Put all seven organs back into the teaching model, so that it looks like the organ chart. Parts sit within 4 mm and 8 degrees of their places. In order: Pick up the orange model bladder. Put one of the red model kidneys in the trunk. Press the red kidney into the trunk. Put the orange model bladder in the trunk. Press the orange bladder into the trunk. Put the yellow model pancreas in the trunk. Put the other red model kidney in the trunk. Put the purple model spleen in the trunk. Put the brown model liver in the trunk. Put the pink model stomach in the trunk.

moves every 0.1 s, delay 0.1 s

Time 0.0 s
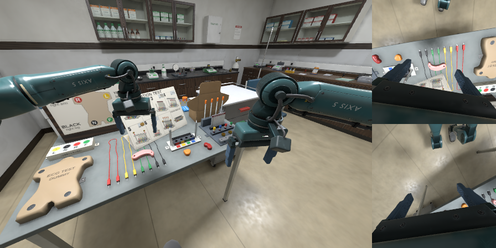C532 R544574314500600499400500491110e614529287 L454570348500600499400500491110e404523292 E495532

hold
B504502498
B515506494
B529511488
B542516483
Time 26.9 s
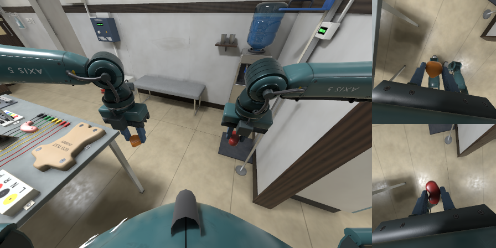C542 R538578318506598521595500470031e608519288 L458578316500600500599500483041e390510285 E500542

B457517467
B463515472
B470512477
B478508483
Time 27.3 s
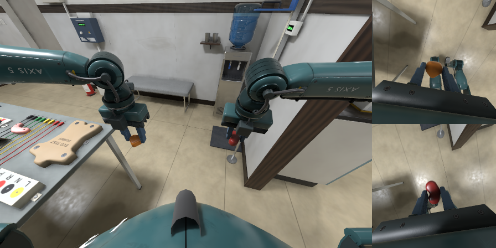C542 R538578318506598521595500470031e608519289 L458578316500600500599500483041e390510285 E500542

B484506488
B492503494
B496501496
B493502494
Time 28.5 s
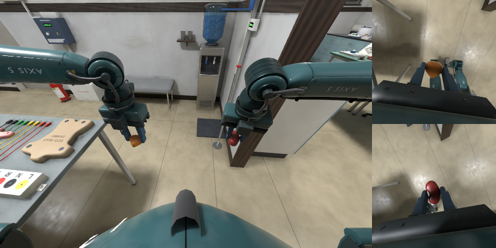C542 R538578318506598520595500470031e607519288 L458578316500600500599500483041e390510285 E500542

B437523448
B435524447
B432524446
B431525445
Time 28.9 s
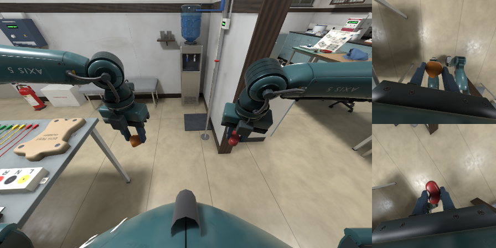C542 R538578318506598520595500470031e608519288 L458578316500600500599500483041e390510285 E500542

B432524445
B433524446
B436523448
B438522450
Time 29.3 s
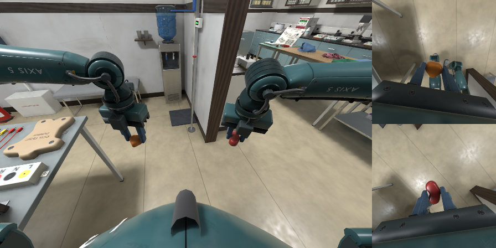C542 R538578318506598521595500470031e608519289 L458578316500600500599500483041e391510285 E500542

B443521454
B448519458
B454516462
B459513467
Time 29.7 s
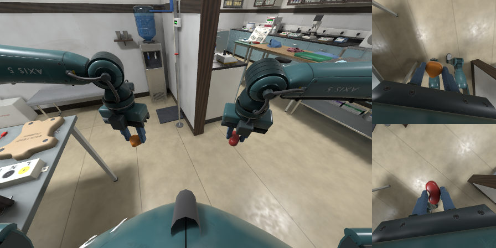C542 R538578318506598521595500470031e608519289 L458578316500600500599500483041e391510285 E500542

B466511473
B474509479
B482506486
B490503492
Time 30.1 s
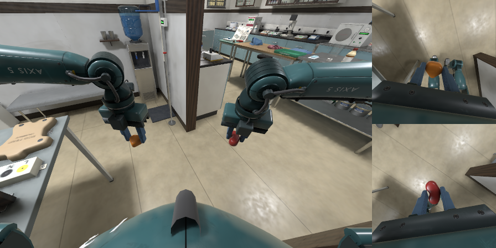C542 R538578318507598521595500470031e608519289 L458578316500600500599500483041e391510285 E500542

B495501497
B495503501
B489506503
B481510504
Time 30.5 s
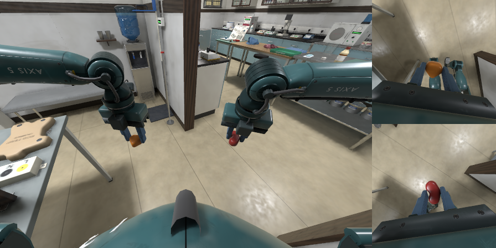C542 R538578318506598520595500470031e607519288 L458578316500600500599500483041e390510285 E500542

B474514505
B467518506
B462521507
B457523509
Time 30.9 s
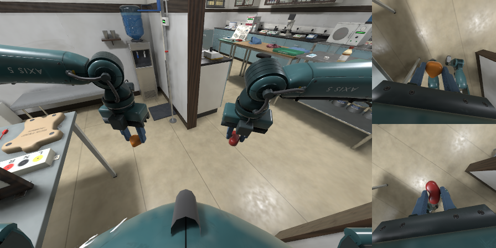C542 R538578318506598520595500470031e607519288 L458578316500600500599500483041e390510285 E500542

B452526510
B448528510
B444530511
B441532512
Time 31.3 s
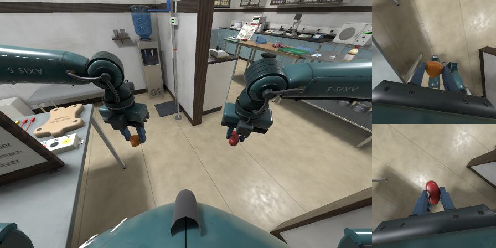C542 R538578318507598520595500470031e608519288 L458578316500600500599500483041e391510285 E500542

B438534513
B436534513
B435534513
B434535513
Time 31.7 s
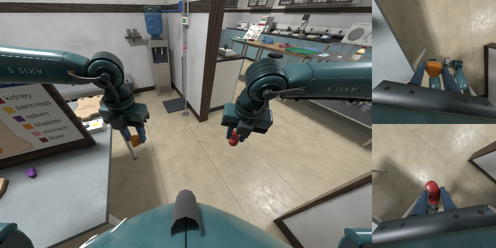C542 R538578318507598520595500470031e608519289 L458578316500600500599500483041e391510285 E500542

B435535513
B436535513
B439533512
B441532512
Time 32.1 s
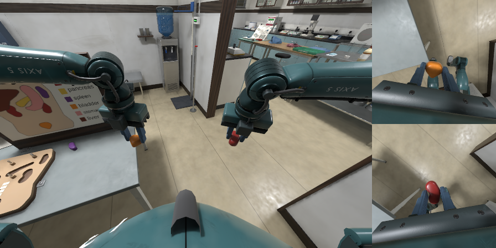C542 R538578318507598520595500470031e608519289 L458578316500600500599500483041e391510285 E500542

B444530511
B448528510
B453526509
B457524509
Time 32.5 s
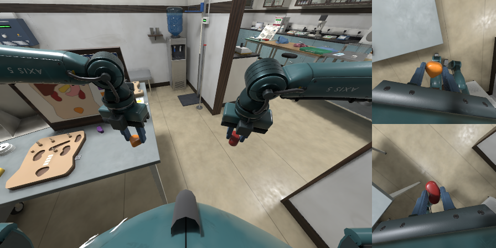C542 R539578318507598521595500470031e608519289 L458578316500600500599500483041e391510285 E500542

B462520508
B468517507
B475513505
B482510503
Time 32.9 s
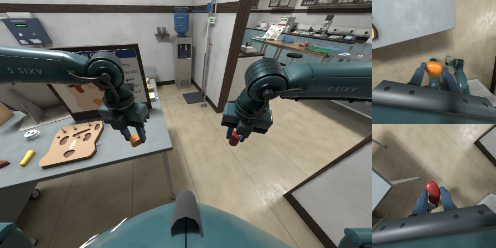C542 R538578318507598521595500470031e608519289 L458578316500600500599500483041e391510285 E500542

B488507502
hold
B502503504
B509506510
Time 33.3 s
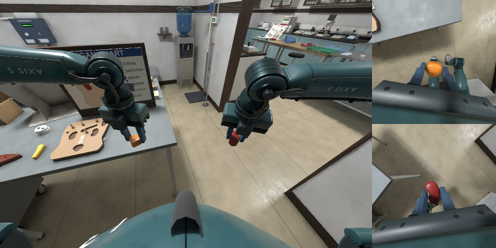C542 R538578318507598521595500470031e608519289 L458578316500600500599500483041e391510285 E500542

B516511519
B522517527
B528522535
B534527541
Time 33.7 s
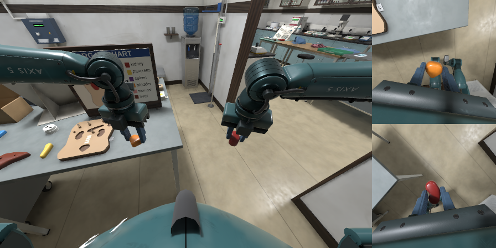C542 R538578318506598521595500470031e607519289 L458578316500600500599500483041e390510285 E500542

B539531547
B543534552
B546537557
B548539560
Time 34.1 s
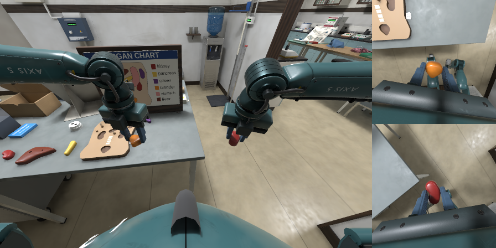C542 R538578318507598520595500470031e607519288 L458578316500600500599500483041e390510285 E500542

B549540561
B550542563
B550541563
B549540562
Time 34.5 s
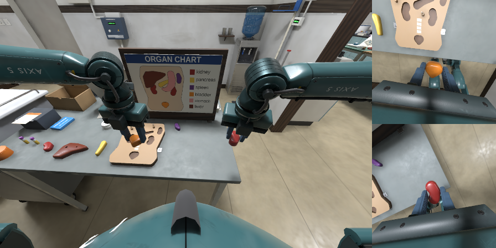C542 R538578318507598520595500470031e607519288 L458578316500600500599500483041e390510285 E500542

B547538558
B544536555
B541533551
B537529546
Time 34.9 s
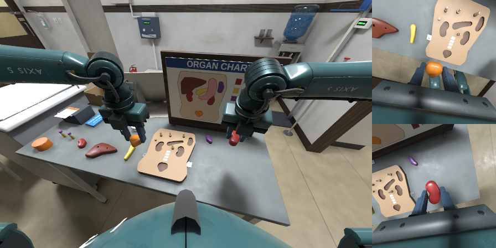C542 R538578318507598520595500470031e607519288 L458578316500600500599500483041e390510285 E500542

B532524538
B526520531
B520515524
B513510517
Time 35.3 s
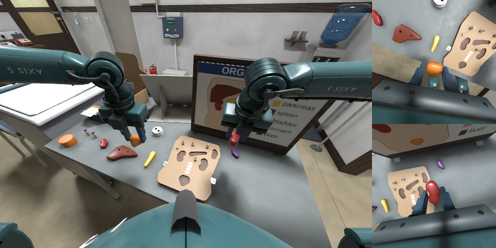C542 R538578318507598520595500470031e608519288 L458578316500600500599500483041e391510285 E500542

B507505509
hold
hold
hold
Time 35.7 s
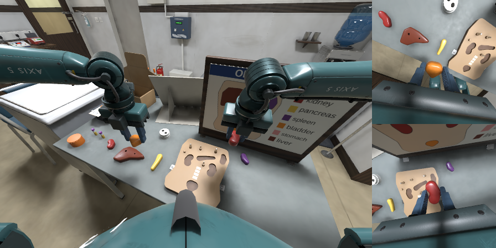C542 R538578318507598520595500470031e608519288 L458578316500600500599500483041e391510285 E500542

hold
hold
R496507498500501500500
R492514496
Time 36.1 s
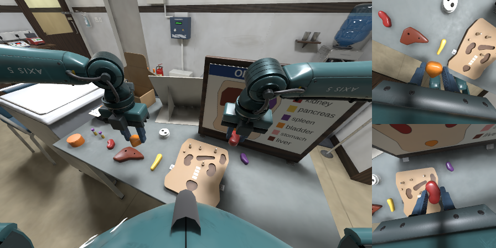C542 R538578318507598521595500470031e608519288 L458578316500600500599500483041e391510285 E500542

R488521495500502500500
R486524494500502500500
R485526493500502500500
R486525493500502500500
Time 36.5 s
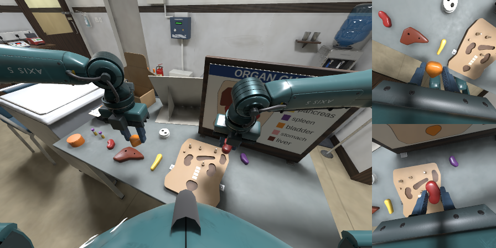C542 R533588316507598520594500467031e604522293 L458578316500600500599500483041e391510285 E500542

R486525493500503501500
R486524494500503501500
R489521495500502500500
R491517496500502500500e489505508
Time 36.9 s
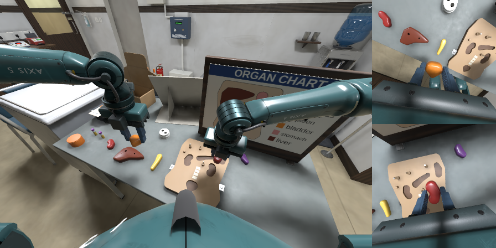C542 R527598313508598520593500463031e597527299 L458578316500600500599500483041e391510285 E500542

R494513497
R496510499
R498508499
R498507499
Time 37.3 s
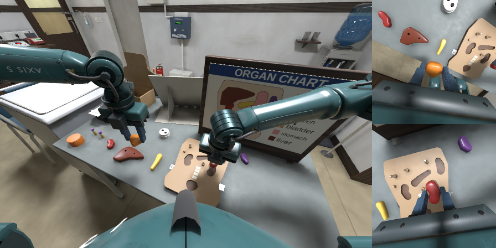C542 R525603312508598520592500462031e593529302 L458578316500600500599500483041e391510285 E500542

R499506499
R499506500
R499507500500501500500
R500507500
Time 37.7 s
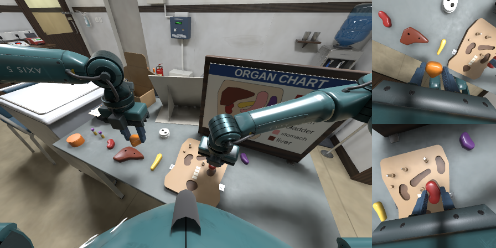C542 R525606312508598519592500462031e593530302 L458578316500600500599500483041e391510285 E500542

R500504500
hold
hold
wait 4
R500503500
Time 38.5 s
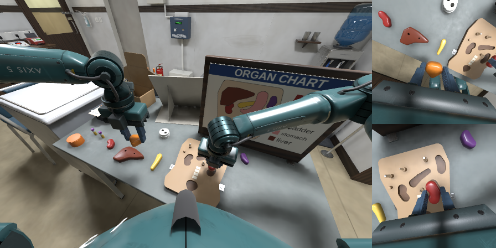C542 R524607312508598519592500461031e592531303 L458578316500600500599500483041e391510285 E500542

R500505499
R500507499500501500500
R500506499
R500506499
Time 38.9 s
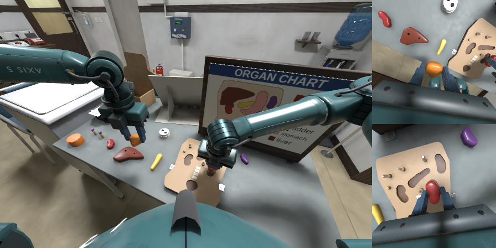C542 R524609311508598519592500460031e592533303 L458578316500600500599500483041e391510285 E500542

R500506499
R500507500
R500507500
R500506500
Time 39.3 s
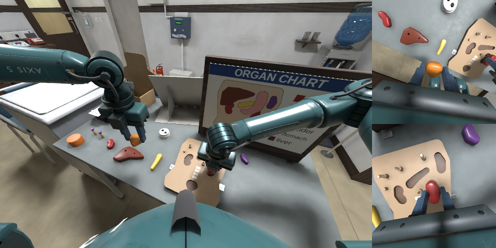C542 R524612311508598519592500460031e591534303 L458578316500600500599500483041e391510285 E500542

R500506500
R500506500
R500507500
R500506500
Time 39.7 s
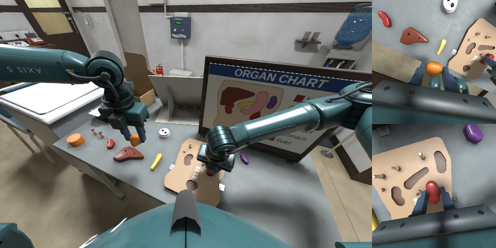C542 R525615311508598519592500460031e591536304 L458578316500600500599500483041e391510285 E500542

R500506500
R499506500
R500506500
R500504500
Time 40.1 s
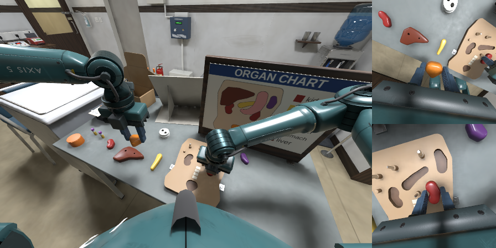C542 R524617311508598519592500460031e591538304 L458578316500600500599500483041e391510285 E500542

hold
hold
R500500500
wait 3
R500500501500500500509
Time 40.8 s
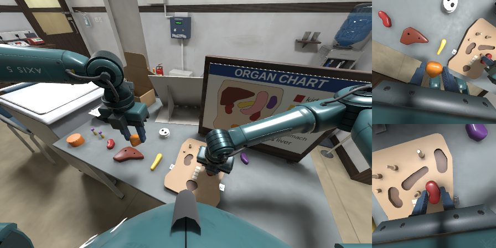C542 R524617311508598519592500460031e591538304 L458578316500600500599500483041e391510285 E500542

hold
R500500500
hold
R500499500
R501494499
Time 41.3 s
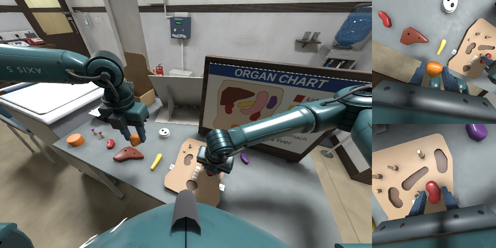C542 R524617311508598519592500460040e590538304 L458578316500600500599500483041e391510285 E500542

R501489499
R500486500
R500485500
R500484500
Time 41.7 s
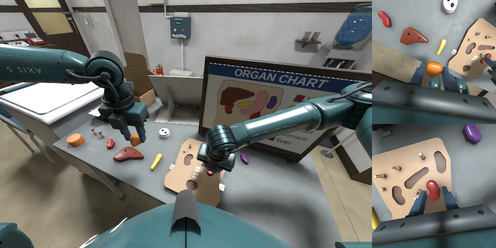C542 R524613311508598519592500460040e591536303 L458578316500600500599500483041e391510285 E500542

R501484500
R502484500
R504484500499501500540
R506484499499502500500
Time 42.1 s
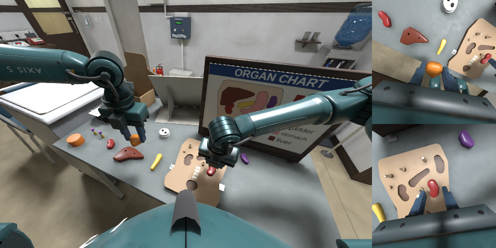C542 R525606311508598519592500460040e593532302 L458578316500600500599500483041e391510285 E500542

R511483499498504501500 L503501499
R520481497497508502500e522489484 L510505495500501500500
R528478497496511503500e529490477 L519510491500503500500
R534476496495513503500e534492471 L528515488500505500500
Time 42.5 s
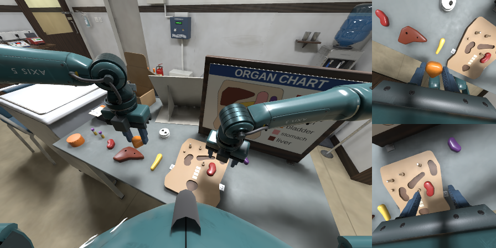C542 R532598310508599515588500453073e599529298 L461579315500600500598500482041e392510286 E500542

R537476496494514503500e537494466 L536519486500505500500
R538476496494514504500 L543523482500506500500
R537476496495514504500 L548525480500507500500
R535477496495514504500 L549526479500507500500
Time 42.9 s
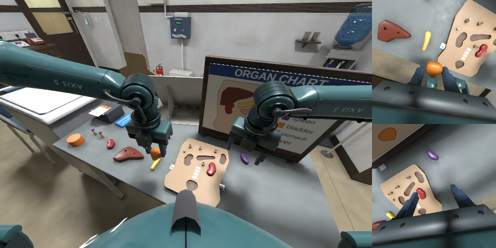C542 R547588309504600506577501436080e614526284 L477588308500600500597500474041e404510295 E500542

R532479497496513503500 L548525480500507500500
R526483498497510503500 L543523482500506499500
R517489498498506502500 L535520485500505499500e541507512
R507495499 L526516489500504499500
